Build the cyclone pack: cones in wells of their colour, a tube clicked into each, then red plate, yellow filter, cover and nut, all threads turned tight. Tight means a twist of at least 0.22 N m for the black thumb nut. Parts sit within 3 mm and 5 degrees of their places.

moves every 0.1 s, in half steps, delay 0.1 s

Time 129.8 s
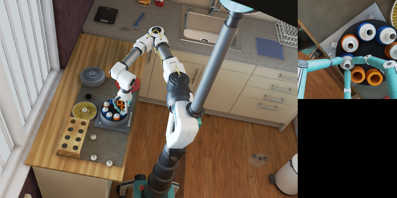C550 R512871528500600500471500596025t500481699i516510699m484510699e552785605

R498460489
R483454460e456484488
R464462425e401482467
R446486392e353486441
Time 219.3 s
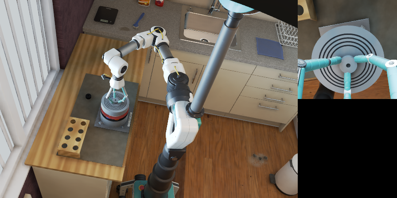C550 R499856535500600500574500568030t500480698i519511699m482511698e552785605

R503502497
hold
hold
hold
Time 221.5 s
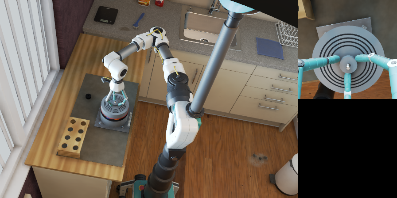C550 R499861535500600500574500568044t500472699i526515699m476515699e552786605

hold
R501496498m499500501
R501480498
R497462501500498500500
R477454517500490500500
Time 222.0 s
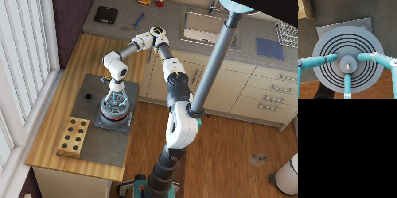C550 R499860535500600500574501568050t500469699i528516699m473516700e552786605

R453460536500478500500m501499500
R425478557500466500500i499499500e499490502
R410498571501456498500
R400516580502450501500
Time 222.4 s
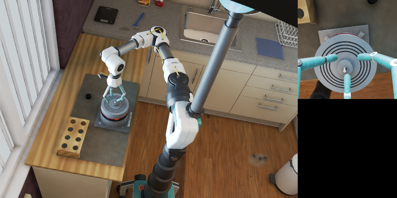C550 R492855540500600499566500575049t500469699i527516699m474515700e552785605

R397526581502448501500
R399540582501446503500
R402550579501446503500
R409566573501446503500
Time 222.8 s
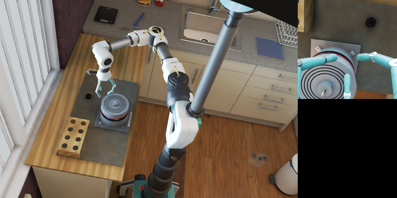C550 R476859553501600499543500590048t500469699i527515699m474515700e548786604

R417578569502446501500
R425590559501448503500e461518485
R433596554501450503500
R445590544501454503500
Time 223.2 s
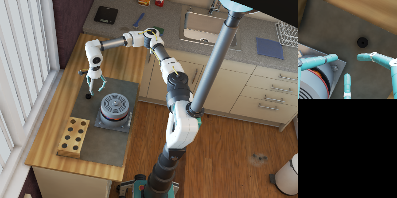C550 R463872563501600499517500599048t500469699i527515699m474515700e542788601

R460580534501460503500
R472564524501472503500
R482548515
R491528507
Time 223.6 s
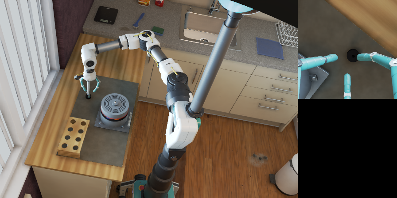C550 R456884569500600500497500600048t500469699i527515699m474515700e537791600

hold
hold
hold
hold
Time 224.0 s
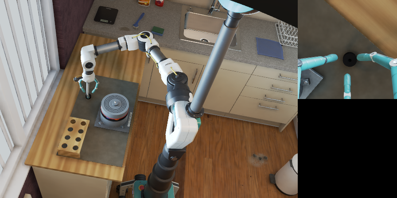C550 R455887570500600500496500600048t500469699i527515699m474515700e537792599

R501512503
R500528506
R500538506
R500540504
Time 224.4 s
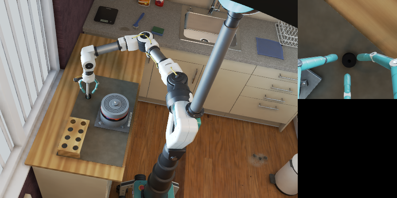C550 R455890570500600500496500600048t500469699i527515699m474515700e537793599

R500534500
R503526499
R503516497
hold
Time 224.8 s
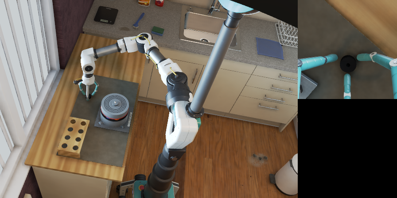C550 R455895571500600500496500600048t500469699i527515699m474515700e536795598

R503502499500500500500
R503498499t500503500i498499500m503498500
Rt500505500i496498500m505497500
Rt500505500i496498500m505497500
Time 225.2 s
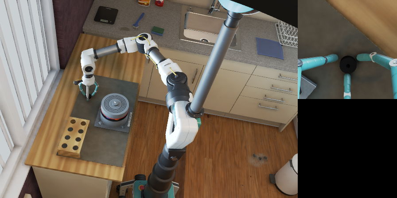C550 R455895571500600500496500600043t500472699i525514699m477513700e536795598

Rt500505500i496498500m504498500
Rt500504500i496498500
Rt500502500m503498499
Rt500507498i491495498m510494497
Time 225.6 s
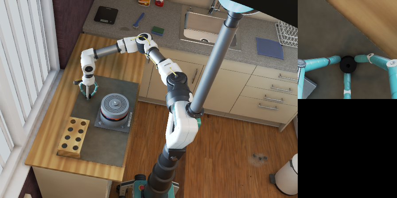C550 R455895571500600500496500600033t500477699i521512699m480511700e536795598

Rt500502499i498499499m503499499
Rt500507498i492496497m509496497
Rt500511497i485492495m515492495
R503494497t500514496i481490494m519489493
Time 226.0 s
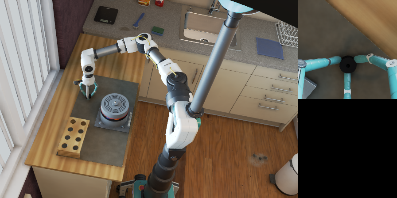C550 R455895571500600500496500600030t500479699i519511699m482511699e536795598

R507478494500496500500i481489494m519488493
R512460490500490500500i483491494m518489493
R522440482500476500500t500511497i485492495m516491494
R531428475500464500500t500510497i486493495m515491495
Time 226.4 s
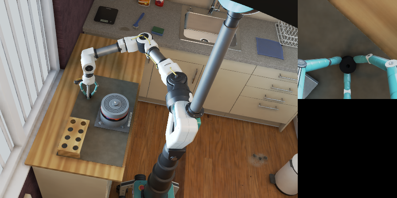C550 R456891570500600500491500600029t500480698i519510699m482510699e537793599

R537420469500454500500t500509498i486494496m514492496
R540418466500450500500t500507498i489495497m512493496
R543418465500448500500
R543420465501448498500i490495497m511494496
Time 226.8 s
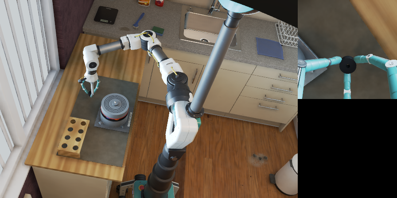C550 R461880566499600500467500595029t500479698i519511699m481510699e542790601

R546420464501448498500t500506498m512494496
R548422462501448498500
R550424459500448500500
R552428458500448500500t500509498i487494496m514492495
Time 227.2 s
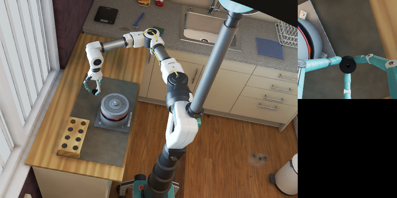C550 R468868560500600500443500582029t500479698i519511699m481510699e546787603

R557434455500448500500t500510498i486493496m516491495
R559438451501448498500i485493495m516491494
R564446449501448498500
R567452446501448498500t500508498i487495496m513493496
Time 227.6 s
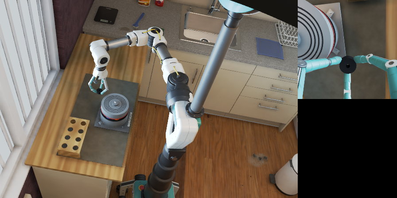C550 R476859554499600500423499564029t500480699i519511699m482510699e549786604

R570458445500446500500t500507498i489496497m512494496
R570464443500446500500t500506499i490496498m511494497
R573470442501446498500t500505499i491496498m510495497
R574476440499448497500
